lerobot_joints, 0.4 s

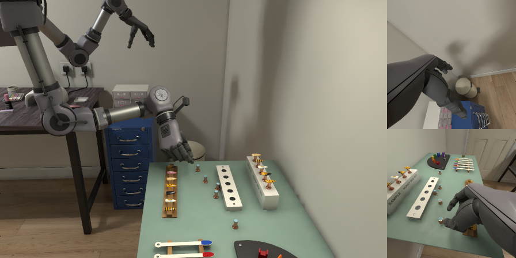R joints 2 5 92 -37 -90 136, 433 -439 853, 48 -22 -85, -56 -82 -11, 9, tips 15 29 124, 22 63 125, 5 43 74, -11 40 66, -27 38 59. L joints 32 18 117 -161 111 -171, 523 215 1116, 0 0 -100, -100 0 0, 96, tips 15 12 123, 26 -105 124, 5 -106 125, -16 -106 122, -40 -102 103. Torso joints 592. Base. Camera 36 -1140 1331, 46 78 -42, 87 -50 2
{"right_j1.pos": 1.6, "right_j2.pos": 5.3, "right_j3.pos": 91.6, "right_j4.pos": -36.7, "right_j5.pos": -89.9, "right_j6.pos": 135.7, "right_grip.pos": 9, "right_thumb_x.pos": 15.3, "right_thumb_y.pos": 29.0, "right_thumb_z.pos": 124.1, "right_index_x.pos": 21.9, "right_index_y.pos": 62.7, "right_index_z.pos": 124.9, "right_middle_x.pos": 5.0, "right_middle_y.pos": 43.3, "right_middle_z.pos": 73.6, "right_ring_x.pos": -11.3, "right_ring_y.pos": 40.1, "right_ring_z.pos": 65.7, "right_little_x.pos": -27.0, "right_little_y.pos": 37.5, "right_little_z.pos": 59.1, "left_j1.pos": 31.7, "left_j2.pos": 17.5, "left_j3.pos": 117.4, "left_j4.pos": -161.3, "left_j5.pos": 110.8, "left_j6.pos": -171.5, "left_grip.pos": 100, "left_thumb_x.pos": 15.0, "left_thumb_y.pos": 12.0, "left_thumb_z.pos": 123.1, "left_index_x.pos": 25.9, "left_index_y.pos": -105.4, "left_index_z.pos": 124.4, "left_middle_x.pos": 5.0, "left_middle_y.pos": -106.2, "left_middle_z.pos": 125.3, "left_ring_x.pos": -16.1, "left_ring_y.pos": -106.4, "left_ring_z.pos": 121.7, "left_little_x.pos": -39.7, "left_little_y.pos": -102.0, "left_little_z.pos": 103.2, "t1.pos": 592.4, "forward.pos": 0.0, "left.pos": 0.0, "turn_left.pos": 0.0}

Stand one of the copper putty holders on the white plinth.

{"right_j1.pos": 1.5, "right_j2.pos": 5.1, "right_j3.pos": 90.9, "right_j4.pos": -37.0, "right_j5.pos": -88.8, "right_j6.pos": 137.9, "right_grip.pos": 11, "right_thumb_x.pos": 15.3, "right_thumb_y.pos": 27.5, "right_thumb_z.pos": 124.7, "right_index_x.pos": 22.0, "right_index_y.pos": 65.4, "right_index_z.pos": 125.5, "right_middle_x.pos": 5.0, "right_middle_y.pos": 43.3, "right_middle_z.pos": 74.8, "right_ring_x.pos": -11.3, "right_ring_y.pos": 40.1, "right_ring_z.pos": 66.9, "right_little_x.pos": -27.0, "right_little_y.pos": 37.5, "right_little_z.pos": 60.3, "left_j1.pos": 31.7, "left_j2.pos": 17.5, "left_j3.pos": 117.4, "left_j4.pos": -161.3, "left_j5.pos": 110.8, "left_j6.pos": -171.5, "left_grip.pos": 100, "left_thumb_x.pos": 15.0, "left_thumb_y.pos": 11.9, "left_thumb_z.pos": 123.1, "left_index_x.pos": 25.9, "left_index_y.pos": -105.4, "left_index_z.pos": 124.4, "left_middle_x.pos": 5.0, "left_middle_y.pos": -106.2, "left_middle_z.pos": 125.3, "left_ring_x.pos": -16.1, "left_ring_y.pos": -106.4, "left_ring_z.pos": 121.6, "left_little_x.pos": -39.7, "left_little_y.pos": -102.0, "left_little_z.pos": 103.2, "t1.pos": 592.4, "forward.pos": 0.0, "left.pos": -0.1, "turn_left.pos": 0.0}
